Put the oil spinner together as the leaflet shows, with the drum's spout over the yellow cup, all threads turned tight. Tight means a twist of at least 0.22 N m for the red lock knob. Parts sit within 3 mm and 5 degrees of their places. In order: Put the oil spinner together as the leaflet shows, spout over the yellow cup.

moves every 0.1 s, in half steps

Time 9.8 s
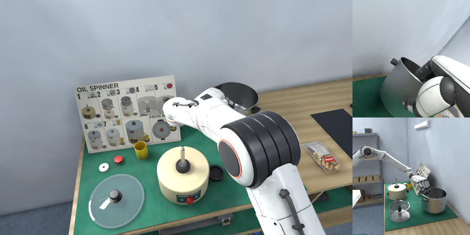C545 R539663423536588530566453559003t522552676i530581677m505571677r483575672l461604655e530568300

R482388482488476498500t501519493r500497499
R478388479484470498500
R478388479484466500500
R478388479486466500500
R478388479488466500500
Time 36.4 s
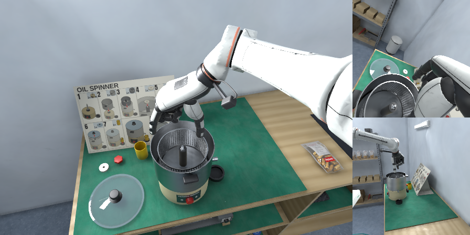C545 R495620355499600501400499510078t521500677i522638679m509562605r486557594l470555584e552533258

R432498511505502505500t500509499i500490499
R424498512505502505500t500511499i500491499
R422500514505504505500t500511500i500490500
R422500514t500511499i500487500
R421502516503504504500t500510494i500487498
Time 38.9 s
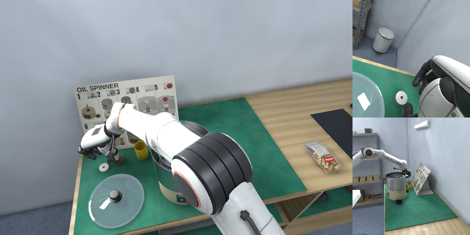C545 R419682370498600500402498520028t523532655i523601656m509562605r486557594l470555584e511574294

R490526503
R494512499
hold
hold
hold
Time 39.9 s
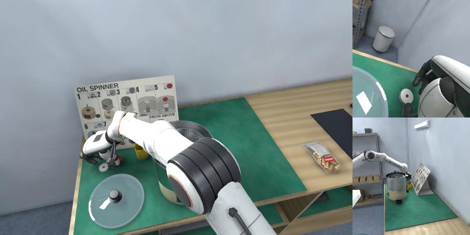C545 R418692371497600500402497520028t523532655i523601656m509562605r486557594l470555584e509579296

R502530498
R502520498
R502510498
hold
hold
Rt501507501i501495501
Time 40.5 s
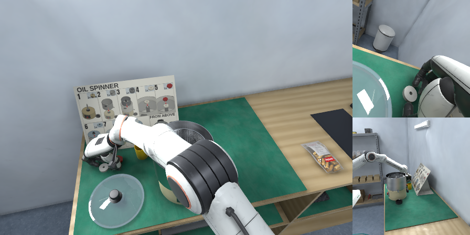C545 R418695371497600500402497520028t524532654i523601656m509562605r486557594l470555584e509582297

hold
Ri500495500
Ri500494500
Rt500503500
Ri501495500
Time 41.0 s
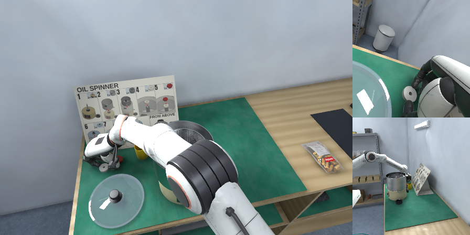C545 R418695371497600500402497520018t524538655i524594657m509561605r486557594l470555584e509582297

Rt499499499i500498499
Rt500503499i501495498m500500497r500500497l500500498
Rt500507498i501492497m500499495r500500496l501501496
Rt501508498i502491497m500500495r500500496
R502492496t501510498i502491497m500500495r500500496l501501496
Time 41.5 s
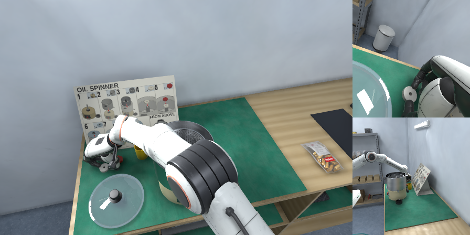C545 R418696371497600500402497520016t524538654i525591656m509561600r486557590l470556581e509582297

R502472496m500500496r500500496l501501497
R510444497i501491497m500500496r500501496l500501497
R527422495t501510497m500500496r500501496l500501497
R541410495m500500496r500501496l500501497
R549404492m500500496r500501496l500501497
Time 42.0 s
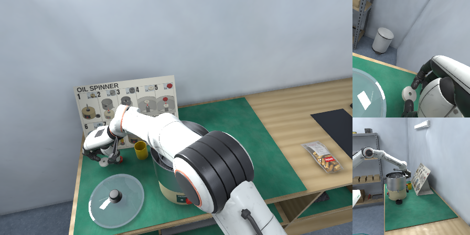C545 R422680370496600501402496520015t524539655i525591656m509561593r486558584l470558575e514571293

R554404491
R558402491498500498500m500502498r499501498l500501498
R558402491
R556404491m500502498r499502498
R558404491
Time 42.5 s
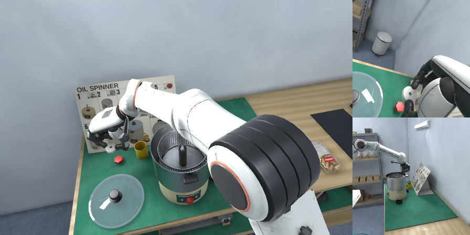C545 R437654368496600502402496520016t524539655i525591656m509563590r486559580l469559573e525554284

R558406491
R562410488
R570414485
R579422482
R587434479
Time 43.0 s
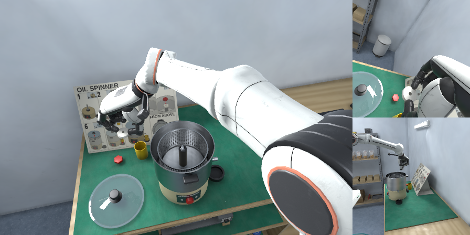C545 R454631365496600501402496520017t524539655i525591656m509564589r486560580l469559572e537542273

R598452476
R604470473
R606484471
R606492471
R603496471
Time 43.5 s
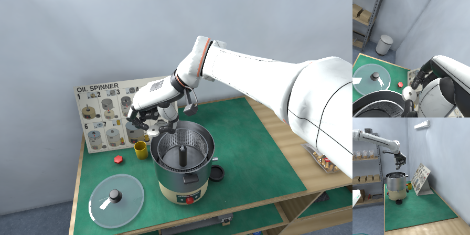C545 R482624358495600502402495520017t524539655i525591656m509564589r486560580l469559572e549534260

R596496474
R583496478
R563498484
R538500489
R517500494
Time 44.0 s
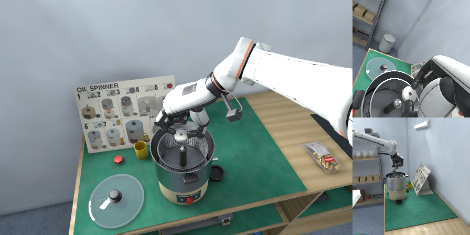C545 R500623353496600501402496520017t524539655i525591656m509564589r486560580l469559572e554532253

hold
hold
R502498498500500498500
hold
hold
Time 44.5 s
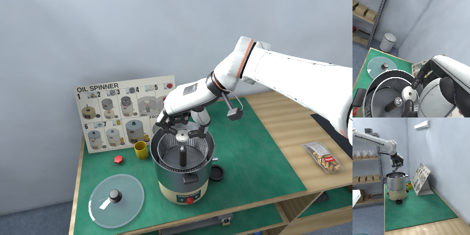C545 R501623353497600501402497520017t524539655i525591656m509564589r486560580l469559572e554532253

R500514500
R500530500498500498500
R500542502
R500544502
R502536500500500500500
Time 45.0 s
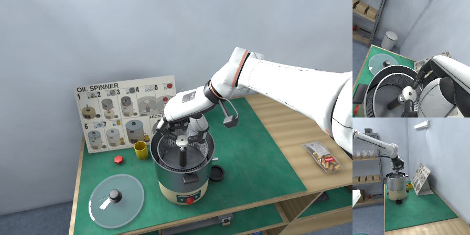C545 R501632354498600499402499520017t524539655i525591656m509564589r486560580l469559572e553533257

R502526498
R502516498
R501510496
R502504498
R502500498
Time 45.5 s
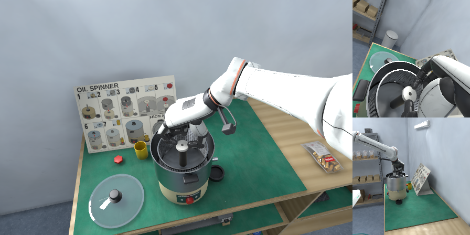C545 R501637354498600499402499520017t524539655i525591656m509564589r486560580l469559572e553533258

hold
hold
R500510498
R500522498
R502518498
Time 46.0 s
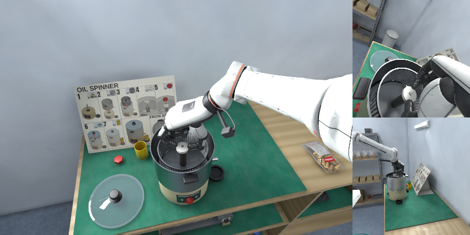C545 R501640354499600499402499520017t524539654i525591656m509564589r486560580l469559572e553534259

Rt502510496i501491497r500501499
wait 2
Rt501505499i501495499
Rt499500500i500499500r500499500
Rt499499500i500501500
Rt499498500i500501500
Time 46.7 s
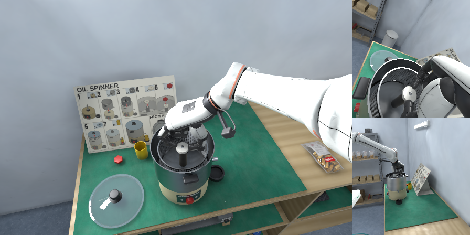C545 R501639354498600499402498520019t525538655i524593657m509564589r486560580l469559572e553534259

Rt500498500i500502500
Rt500497500i500503499r500501500
Rt499494500i499508499m500498506r500499505l501498504
Rt499496500i499506500m500497510l500498504
Rt499499500m500498511r500498509l501497508
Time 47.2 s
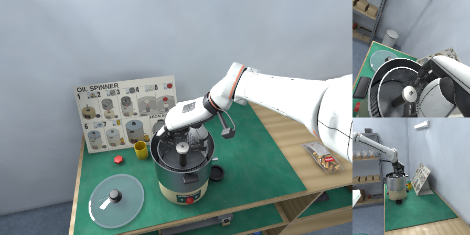C545 R501640354498600499402499520027t524532654i524600656m509562595r486559584l469558576e553534259

Rm500500509l500499505
R500486498m500501506r500499506l500500504
R500468498l501500502
R502446496m500500502r500500503l501500502
R502428496m500500501l501500502
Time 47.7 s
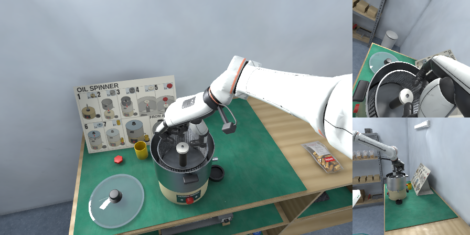C545 R501634354498600500402499520027t523533654i523601656m509562605r486557592l470556582e553533257

R502428498l500500502
R502442498r500500501l500499502
R502464498
hold
R500496498
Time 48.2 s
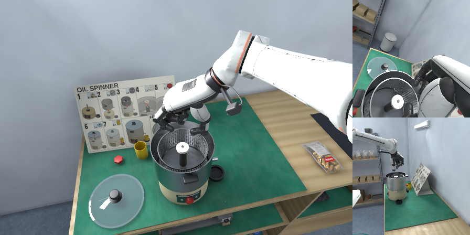C545 R501621354498600500402498520027t523533654i523601656m509562605r486557594l469555585e554532253

hold
hold
Rt500499502i500501503m500500501
Rt501492511i500511513m499501516
Rt501479520i503529520m498516545
Rt502461518i504540515m499556564
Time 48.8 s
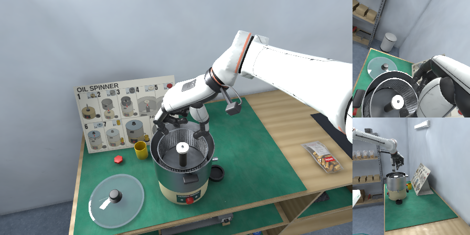C545 R501621354498600499402499520060t524516672i524625676m507570642r486557594l469555585e554532253

Rt501461508i507531505m501575551
Rt497476499i506511500m502557521
Rt496492498i506504499m501529501
Rt497498499m501515499
hold
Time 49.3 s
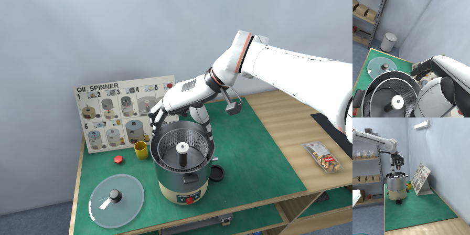C545 R501621354498600499402499520136t521485675i533648677m509647678r486557594l469555585e554532254

hold
hold
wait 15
R484496502t500509502i500494501m500498500
R461492507t500514502i500488501m500492500
R436488510t500517501i500485501m500488500
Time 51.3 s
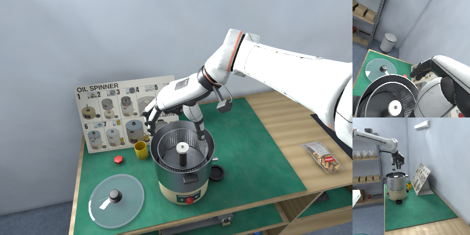C545 R495620355499600499402499520123t521496677i534638678m509643678r486557594l469555585e553532255

R420484512502500500500t500512500i500487500m500488500
R407486514t500511500i500488500m500488500
R403492518504500502500t500512500i500488500m500488500
R401500520t500513500i500488500m500488500
R401508520t500511500i500488500m500488500
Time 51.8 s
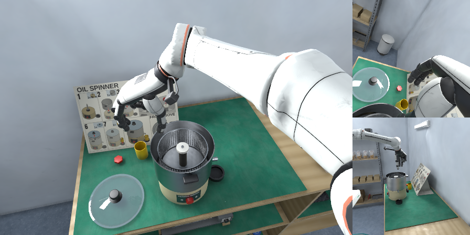C545 R468619360500600500402500520082t521516677i533617678m509622678r486557594l469555585e545536264

R402522522t500509500i500495500m500488500
R408534523t500502500i500495500m500489500
R418552524t500502500i500496500m500495500
R432568524t500498500i501500500m499500500
R451582522504500502500t500505500i500498500m500498500r500500499l501500499
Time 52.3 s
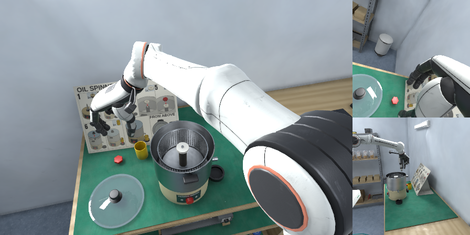C545 R445633367500600500402500520069t521521677i534611678m509612678r486557594l470555585e532546277

R465592522t500501500i500499500r499500500l501500500
R473596523502502502500t500504500i500497500
R475598523t500501500i500499500
R475598523502500502500
R475596523t500499500i500501500
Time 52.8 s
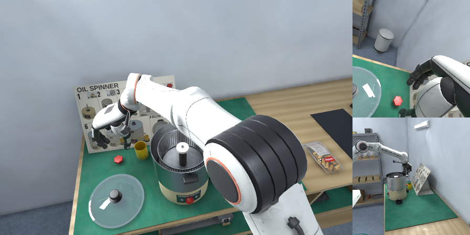C545 R437660373500600499402501520063t522524677i534608678m509609678r485557594l470555585e523558288

R475590521r501500500
R478580517
R484562514
R491542509
R497518506
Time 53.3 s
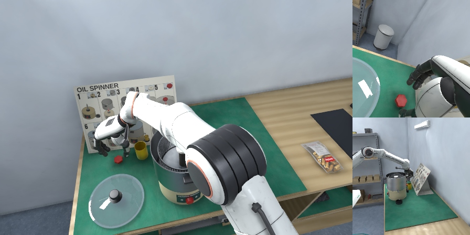C545 R432678377500600500402500520064t521524677i534609678m509609678r486557594l470555585e517571296

R502504500
R502498498500500500500
hold
hold
R502510498t500503500i500497500m500497500
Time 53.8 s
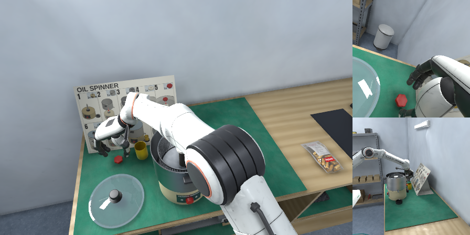C545 R432678377500600500402500520064t521524677i534609678m509609678r486557594l470555585e517572296

R504526501t500509500i500492500m500492500
R504538501t500503500i500499500m500499500
R502538500t500511498i499495499m500495499r499500497l500501498
R502532498t500503500i500495500m500496500r499500500l500501500
R502522496t500503500i500496500r500500501l500500501
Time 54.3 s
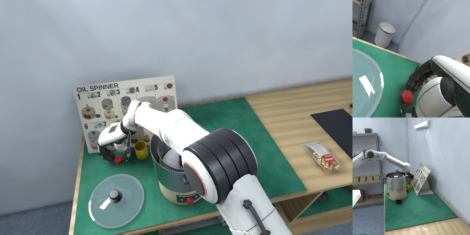C545 R432688378500600499402500520045t522534676i534600678m509601678r486557593l470556584e516576298

R502512498t500500501i500497501m500497501
Rt500508499i500497500m500496499r500500498l500500499
Rt500501500i500498500m500499500r500500499l501500500
Rr500500501
Rr500500501
hold
R502496498
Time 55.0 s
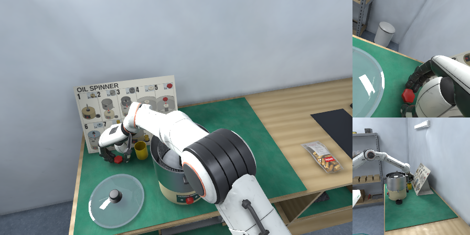C545 R432689378500600500402500520042t521535677i534598678m509598678r486557594l470556585e516577299

R500494498
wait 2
R502498498
hold
Rt500505500i500495500m500495500
hold
Rt500505500i500495500m500495500
